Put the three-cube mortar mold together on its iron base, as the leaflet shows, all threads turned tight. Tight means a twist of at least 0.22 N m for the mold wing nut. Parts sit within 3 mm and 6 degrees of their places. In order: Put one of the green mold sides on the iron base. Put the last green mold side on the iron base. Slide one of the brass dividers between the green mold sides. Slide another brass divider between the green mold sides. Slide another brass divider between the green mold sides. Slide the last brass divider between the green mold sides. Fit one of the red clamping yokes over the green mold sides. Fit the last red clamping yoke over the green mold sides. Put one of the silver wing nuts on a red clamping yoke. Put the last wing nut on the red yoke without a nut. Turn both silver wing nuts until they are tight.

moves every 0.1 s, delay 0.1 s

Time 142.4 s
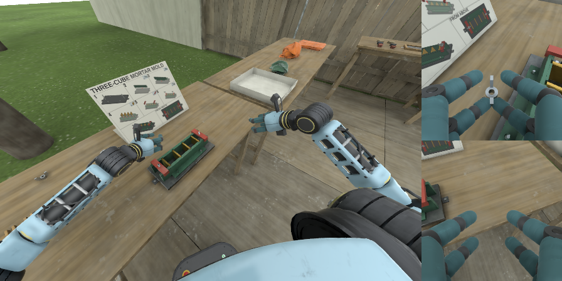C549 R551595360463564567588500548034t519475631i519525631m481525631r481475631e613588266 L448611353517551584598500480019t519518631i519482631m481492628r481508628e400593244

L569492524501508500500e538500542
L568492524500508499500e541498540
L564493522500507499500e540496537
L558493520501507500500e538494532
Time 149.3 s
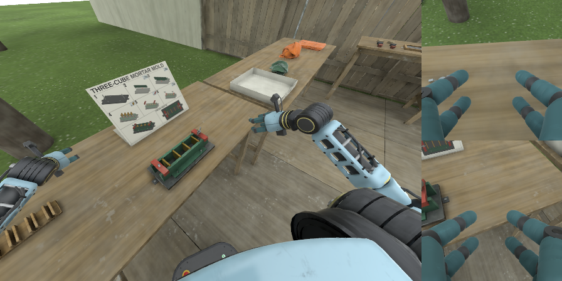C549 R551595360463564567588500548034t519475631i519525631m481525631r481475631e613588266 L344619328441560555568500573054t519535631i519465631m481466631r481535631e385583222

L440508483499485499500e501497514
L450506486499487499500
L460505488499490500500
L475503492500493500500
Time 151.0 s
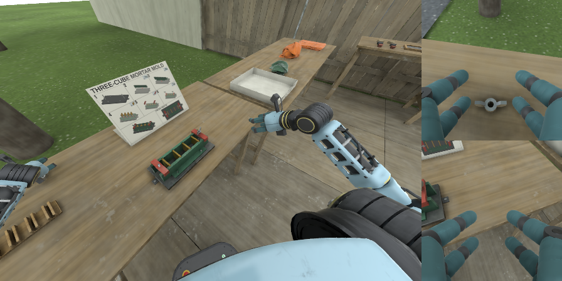C549 R551595360463564567588500548034t519475631i519525631m481525631r481475631e613588266 L321630322432561540550500586054t519535631i519465631m481466631r481535631e388586230

hold
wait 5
L501500500
hold
hold
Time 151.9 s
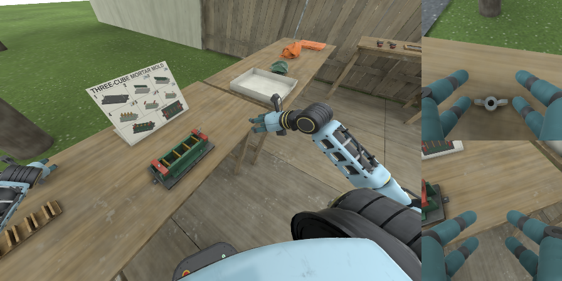C549 R551595360463564567588500548034t519475631i519525631m481525631r481475631e613588266 L321631322432561540550500586054t519535631i519465631m481466631r481535631e388586230

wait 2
Lm500508501r500492501
Lm500511499r500489499
Lm500513498r500487498
Lm500513497r500487497
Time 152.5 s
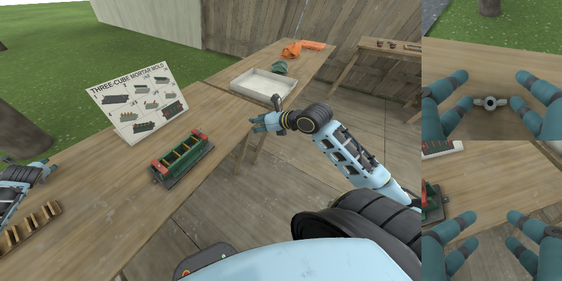C549 R551595360463564567588500548034t519475631i519525631m481525631r481475631e613588266 L321631322432561540550500586054t519535631i519465631m481472631r481528631e388586230

Lm500512497r500487497
Lm500512497
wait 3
L508492499500502500500
L517486499500505500500
L535484499500511500500
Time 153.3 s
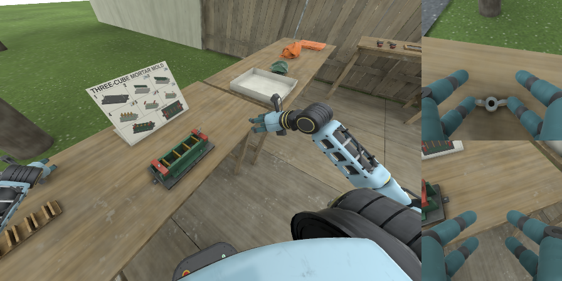C549 R551595360463564567588500548034t519475631i519525631m481525631r481475631e613588266 L322630322432561540551500586054t519535631i519465631m481473630r481527631e388586228

L551487499500516500500e490493467
L564493500500520500500e490492464
L572497500499523500500
L575500500499524499500
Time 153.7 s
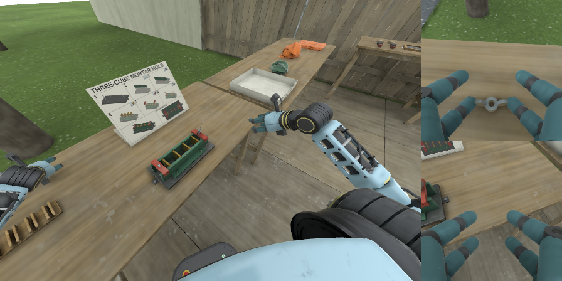C549 R551596360463564567588500548034t519475631i519525631m481525631r481475631e613588266 L337626322439561551564500577054t519535631i519465631m481473630r481527631e385584219

L577501500499524499500
L577502500500524499500
L577502500500524499500
L577501500500525500500e498494487
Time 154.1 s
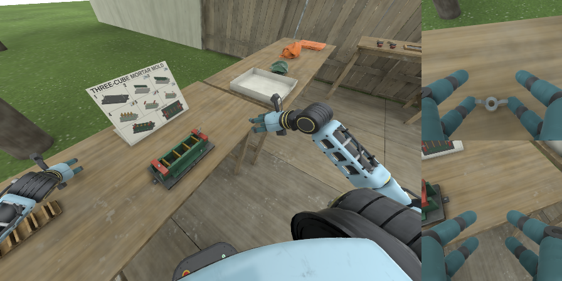C549 R551595360463564567588500548034t519475631i519525631m481525631r481475631e613588266 L360626323453561564581501559054t519535631i519465631m481473630r481527631e384582211

L577501500500525500500e498495491
L574501500500524500500
L569502500500522499500
L558501500500519499500
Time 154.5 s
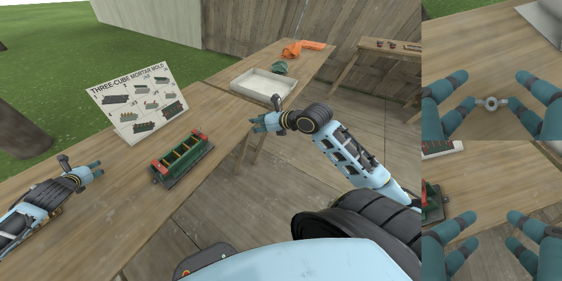C549 R551595360463564567588500548034t519475631i519525631m481525631r481475631e613588266 L384626323470561573593501537054t519535631i519465631m481473630r481527631e383582209

L545501500500515499500
L529500500
hold
hold
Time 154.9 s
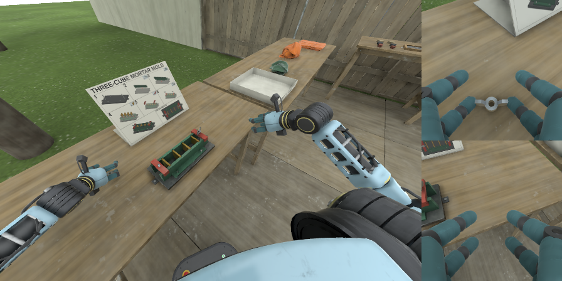C549 R551595360463564567588500548034t519475631i519525631m481525631r481475631e613588266 L397626324482561577597501523054t519535631i519465631m481473630r481527631e384583209

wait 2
L500500499
hold
R500495499e500495499 L500495499e499493500
R500488499e500487499 L500488499e499485500
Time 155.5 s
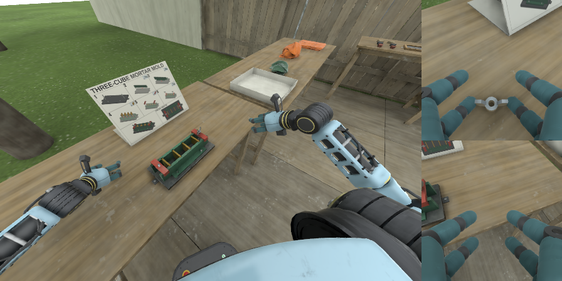C549 R551595360463564567588500548034t519475631i519525631m481525631r481475631e613588266 L398626324483561577598500522054t519535631i519465631m481473630r481527631e384583209

R500478499e500478500 L500477499e499476500
R500469499e500472501 L500469499e499471500
R500465499e501469502 L500465499e499468500
R500465499e501469502 L500465499e499468500
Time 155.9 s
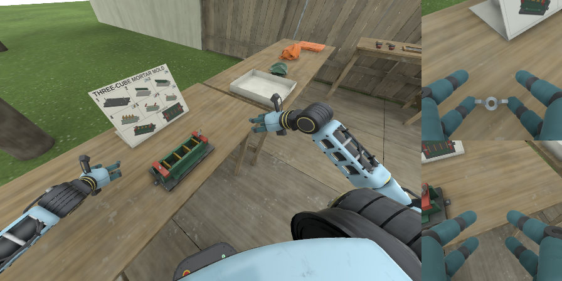C549 R551595360463564567588500548034t519475631i519525631m481525631r481475631e613587266 L398626323483561577598500522054t519535631i519465631m481473630r481527631e384581209

R500469499e500470500 L500469499e499470500
R500471499e500471499 L500472499e500471500
R501476499e499472497 L500476500e501472500
R501484499e500479497
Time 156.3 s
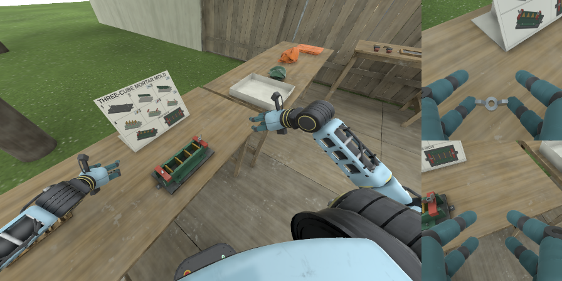C549 R551594360463564567588500548034t519475631i519525631m481525631r481475631e613587266 L398625323483561577598500522054t519535631i519465631m481473630r481527631e383581209

L501492499
hold
R500499500
hold
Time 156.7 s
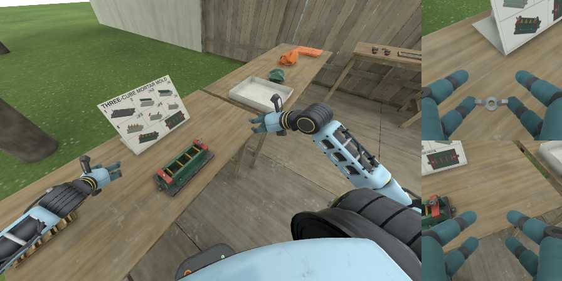C549 R551596360463564567588500548034t519475631i519525631m481525631r481475631e613588266 L398626323483562577598500522054t519535631i519465631m481473630r481527631e384582209

hold
hold
L513499504500505500500
L528500507500509500500
L545500507501515499500
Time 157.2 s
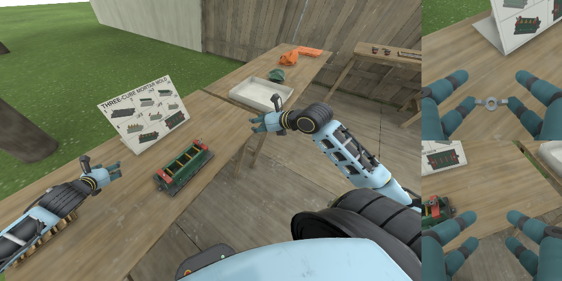C549 R551595361463564567588500548034t519475631i519525631m481525631r481475631e613588266 L400626324484562577598500520054t519535631i519465631m481473630r481527631e384583210

L556500504500518499500
L563500502500520500500
L567500500500521500500e506509514
L570501500500522500500e506509517
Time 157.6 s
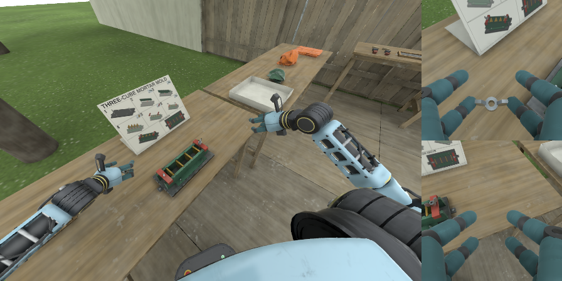C549 R551595360463564567588500548034t519475631i519525631m481525631r481475631e613588266 L417626326498562579600500502054t519535631i519465631m481473630r481527631e386587214

R500500499 L570500499500522500500
L567500500500522500500
L562500499500520499500
L552500499500517499500
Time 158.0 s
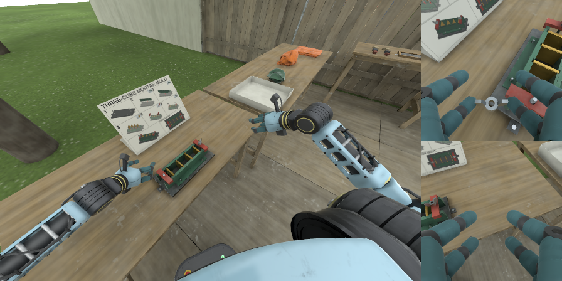C549 R551596360463564567588500548034t519475631i519525631m481525631r481475631e613588266 L438627326516562577598500479054t519535631i519465631m481473630r481527631e389590220

L539500499501513499500
L525500499
hold
L505500499500502500500
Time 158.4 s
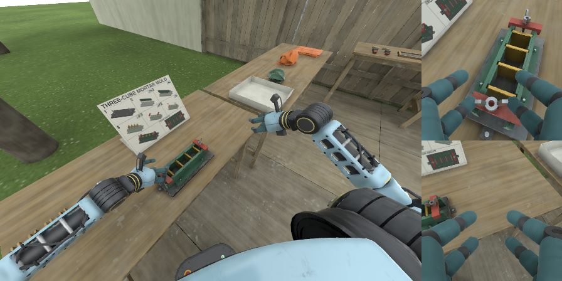C549 R551596360463564567588500548034t519475631i519525631m481525631r481475631e613588266 L450627326526561575594500466054t519535631i519465631m481473630r481527631e391592223

hold
hold
hold
L499504499501501499500
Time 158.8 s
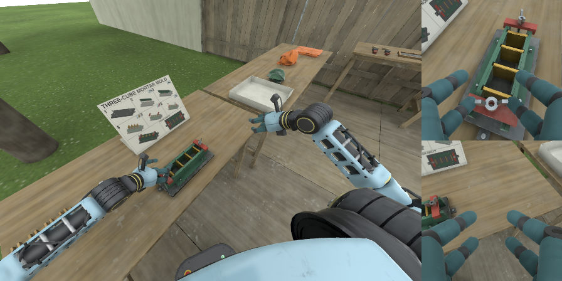C549 R551596360463564567588500548034t519475631i519525631m481525631r481475631e613588266 L451627326527561574594500465054t519535631i519465631m481473630r481527631e391592223

L499509499
L499511499
L499511499
L500509499
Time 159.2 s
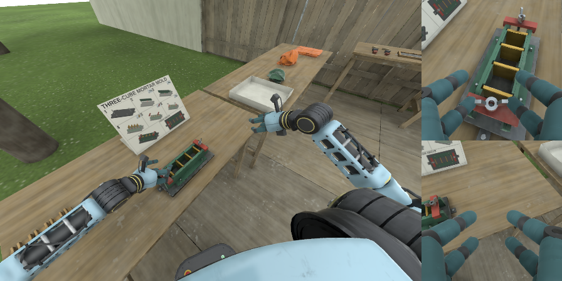C549 R551596360463564567588500548034t519475631i519525631m481525631r481475631e613588266 L451629326529560574593500465054t519535631i519465631m481473630r481527631e391593222

L500508499
hold
L500503499
hold
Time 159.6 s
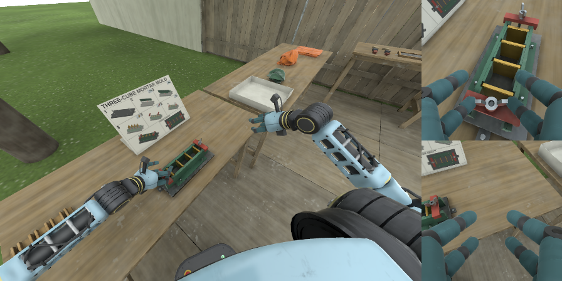C549 R551596360463564567588500548034t519475631i519525631m481525631r481475631e613588266 L451631326529560574593500464054t519535631i519465631m481473630r481527631e391594222

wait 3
L499501499
hold
hold
Lm500509498r500491498
Lm500503499r500497499
Lt500501500i500499500m500499500r500501500
L500500499m500498500r500502500
L500495499t500499500
L500489499t500499500
L500480499e494492503
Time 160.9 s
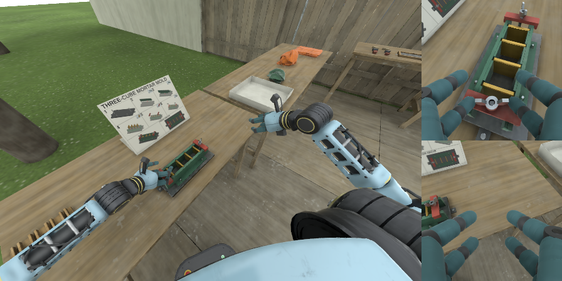C549 R551596360463564567588500548034t519475631i519525631m481525631r481475631e613588266 L451631326528560574594500465054t519535631i519465631m481471630r481529631e391593222

L501475499e493490504
L501475499m500495500r500505500
L500478499m500494500
L500485499m500495501r500505500
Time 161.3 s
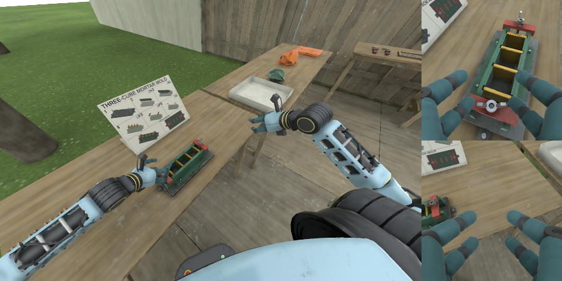C549 R551595360463564567588500548034t519475631i519525631m481525631r481475631e613588266 L451624326528560574594500465054t519535631i519465631m481469630r481531631e389590223

hold
hold
Lm500499500
hold
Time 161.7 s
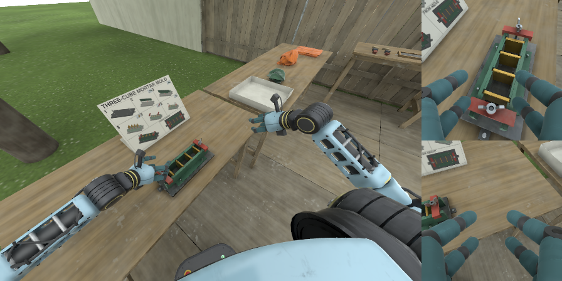C549 R551595360463564567588500548034t519475631i519525631m481525631r481475631e613588266 L451621325528560574594500465054t519535631i519465631m481465631r481535631e389590224

hold
R492504501498492498500t500499500m500501500r500499500 L499501500497506502500t500495500i500505500m500505500r500495500
R483508503495482496500 L499502500494512503500
R470514505491468493500 L498502500489521506500t500495500i500505500m500505500r500495500
R461517506489459490500 L498502501486527508500t500495500i500505500m500505500r500495500
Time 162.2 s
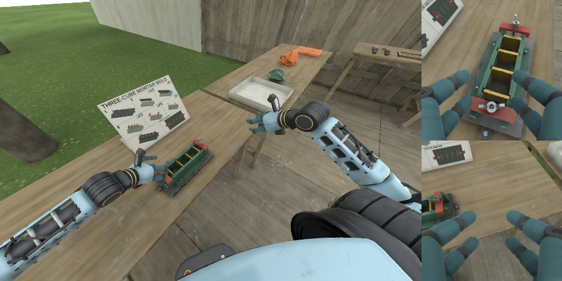C549 R546598361456568558580499561035t519474631i519525631m481525631r481475631e614584271 L451622326534565568590500456045t519530631i519469631m481469631r481531631e387587226

R462517507489459489500i500501500e502441558 L498501501486528509500t500495500i500505500m500505500r500495500
R470515507491464489500e490464553 L499500500488526508500t500499500i500502500m500502500r500499500
R476513507493468489500 L500499499490523508500t500495498i500508498m500509498r500492498
R474513506495467488500 L500500499490524509500t500498500i500502500m500503500r500498500
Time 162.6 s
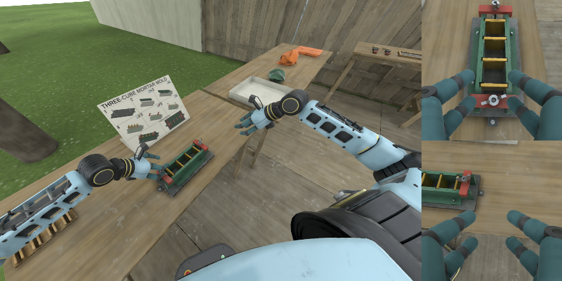C549 R535603363447579530549500587035t519474631i519526631m481526631r481474631e613571287 L450622325543577548574500433036t519526631i519473631m481474631r481526631e387581234

R463516506496459486500 L501500499489528512500t500495499i500507499m500507498r500493499
R452520507497452482500 L500502500489532515500t500502501i500499501m500498501r500502501
R445521507498447480500 L500502500489536518500
R443521507501444479500 L500502500490537520500
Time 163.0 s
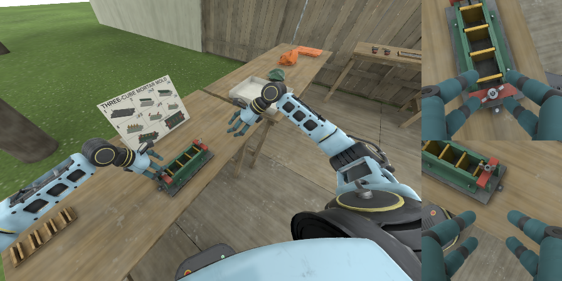C549 R523610365453588503506500600036t519474631i519526631m481526631r481474631e594581304 L450623325543587525549501413032t519525631i519476631m481476631r481524631e390578244

R443520506505444479500 L501502499492538521500t500501500m500498500
R444521505508444479500 L501502498494538522500e522482538
R445522505511445480500 L502502498497538522500
R446522505514445482500 L501502498499537522500
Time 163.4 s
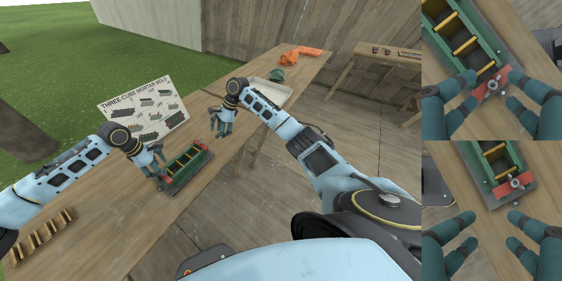C549 R507617366477596486448500585036t519474631i519526631m481526631r481474631e568578317 L451624324528596504511501401034t519526631i519475631m481475631r481525631e397574256

R449522505516447485500 L501503498501536522500
R454520504516452489500 L501503498502532520500
R463516503514461492500 L501502498503526516500
R473512503510472495500 L501501498503519512500
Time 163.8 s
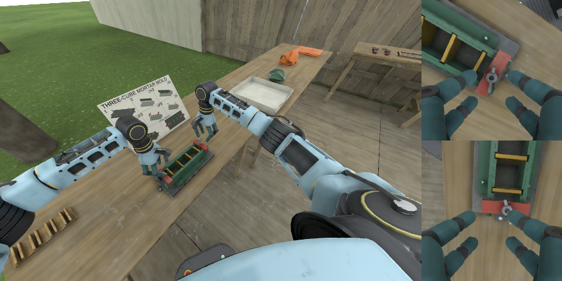C549 R493623368497600494412500548036t519474631i519526631m481526631r481474631e550575319 L450625324507600499475501403035t519526631i519475631m481475631r481525631e402570262

R484507501507483497500
hold
R497502499502497500500 L501500499500502501500
hold
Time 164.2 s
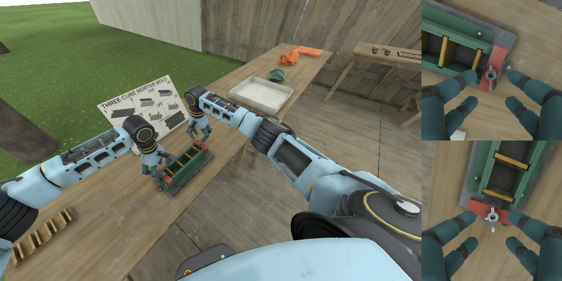C549 R488625369501600500406501534036t519474631i519526631m481526631r481474631e546574319 L450625324501600500466500406035t519526631i519475631m481475631r481525631e403569263

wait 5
R500499499
hold
hold
R500504499500498500500t500505500i500494500m500495500r500505500 L500505500500497500500t500495500i500505500m500505500r500495500
R500510499500495500500 L500510500500495501500
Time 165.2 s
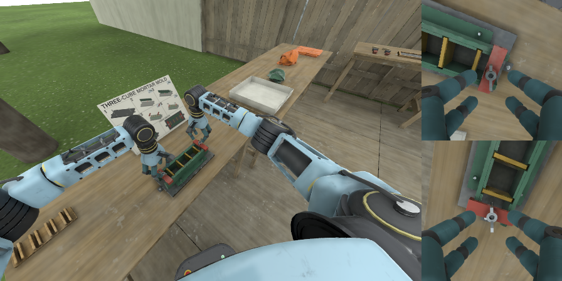C549 R488625369500600500406500534035t519474631i519526631m481525631r481475631e546574319 L450625324501600500466500406034t519526631i519475631m481475631r481525631e403570263

R500517499500491500500t500505500i500494500m500495500r500505500 L500517500500491501500t500495500i500505500m500505500r500495500
R500522499500488500500t500505500i500494500m500495500r500505500 L500521500501488501500t500495500i500505500m500505500r500495500
R501522499500488500500t500505500i500494500m500495500r500505500 L500522500501488500500t500495500i500505500m500505500r500495500
R500519499500489501500t500505500i500494500m500495500r500505500 L499519500501489500500t500495500i500505500m500505500r500495500
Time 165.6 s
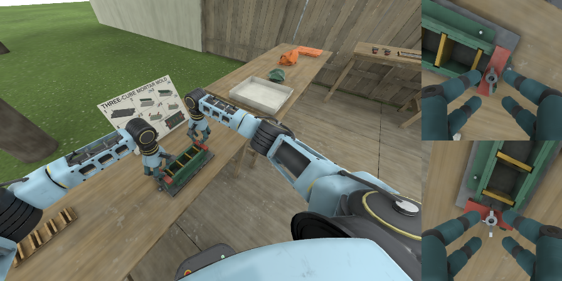C549 R488630369500600500403500525021t519481631i519518631m481519631r481481631e545576318 L450630324500600500475500403021t519519631i519481631m481481631r481519631e404572263

R500512499t500505500i500494500m500495500r500505500 L499513500t500495500i500505500m500505500r500495500
Rt500505500i500494500m500495500r500505500 L500507499t500495500i500505500m500505500r500495500
Rt500505500i500494500m500495500r500505500 Lt500495500i500505500m500505500r500495500
Rt500505500i500494500m500495500r500505500 Lt500499500i500505500m500505500r500495500
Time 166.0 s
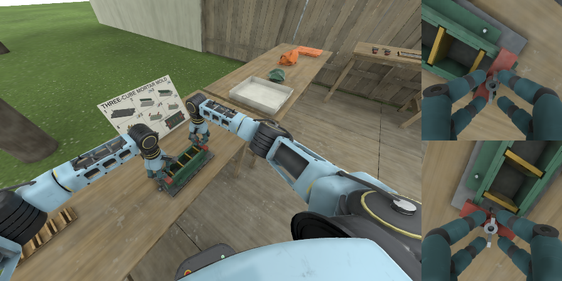C549 R488634369499600500402500518008t519488631i519512631m481513631r481486631e545577318 L450634324500600500482500402009t519513631i519487631m481487631r481513631e404574263

R501500499t500505500i500499499m500495500r500499500 Lt500501500i500505500m500502500r500495500
R501500499500503500500t500505500m500495500r500499500 L500500500500504500500i500505500m500499500r500495500
R501500499500521500500t500501500i500501499m500495500 L500500499500523501500i500505500r500495500
R500500499500543500500t500503499i500493498m500495498r500506498 L500500499500546501500t500496499i500505498m500506498r500495498e499492503
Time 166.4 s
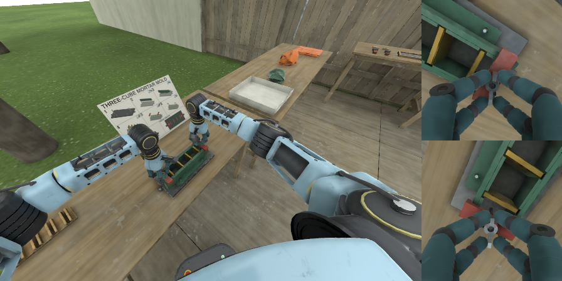C549 R488634369499600499402499519002t519492632i519511631m481508631r481487631e545577318 L450634324500600500480500402004t519513631i519493631m481488631r481508631e404574263

R500500499500561499500t500511494i500480491m500484491r500519492e498502498 L500500499500565500500t500487495i500516491m500519492r500484491
R500501499500570499500t500519489i500471484m500473483r500529484 L500500499500575500500t500481490i500527482m500529484r500474483
R501500499500573500500t500521487i500470480m500471479r500528482 L500499499500579500500t500481489i500530479m500531481r500471480
R501500499501574500500r500527483 L500499498500580500500
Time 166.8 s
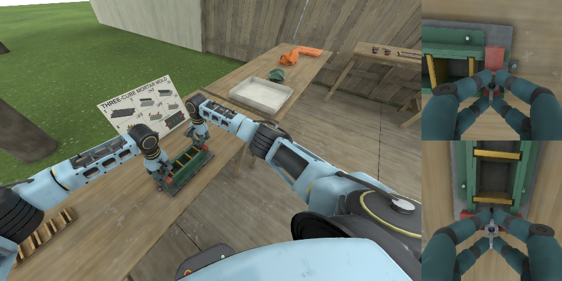C549 R488634369500600500430500571000t519494630i519508631m481506631r481492630e545578317 L450635324500600501425500434000t519509630i519494631m481491630r481506630e404571263

R501499499501575500500i500470480 L500499498500580500500t500483491i500530479m500529481
R501499498500575500500m500471480 L499499498500580500500e500492503
R501499498500575500500 L499499498500580501500
R501499498500575500500 L498499498500581501500
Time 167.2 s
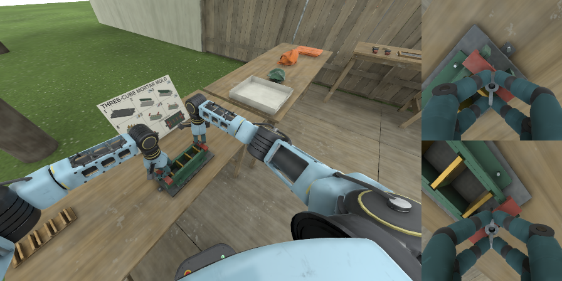C549 R488634369499600500501500600000t519494630i519508631m481506630r481492630e544580315 L451635324501600500401501512000t519508629i519494631m481491630r481506630e403569264

R501499497500575499500 L498499498500581501500
R501499497500575500500e496504497 L497499498500581501500e499492503
R501499497500575500500t500519489i500473482 L497499499500580500500
R501499496500575500500 L497499499501580500500
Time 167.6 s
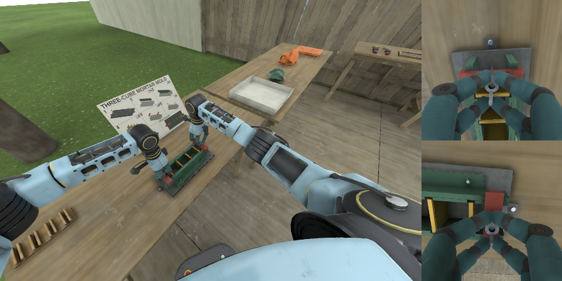C549 R488635369500600500572500569000t519495630i519506630m481506630r481492630e542582314 L451635324501600500444501583000t518508629i519494631m481492630r481505630e403567264

R501499496500574500500 L497499499501580500500
R500499496500574500500 L497499499501576500500e500493502
R500499496500574500500 L497499500501557501500
R499499496500571500500
